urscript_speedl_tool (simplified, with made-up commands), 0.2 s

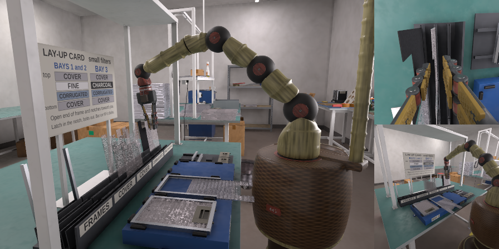R -188 224 1260, 13 99 -3, 97 -14 -21, 22. Base. Camera 1152, 0 17 98, 100 2 0

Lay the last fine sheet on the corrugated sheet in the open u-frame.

speedl(in_tool([-0.001, 0.005, 0.032, 0.00, 0.00, 0.00]), a=5)
rq_move(254)
set_base([0.000, 0.000, 0.00])
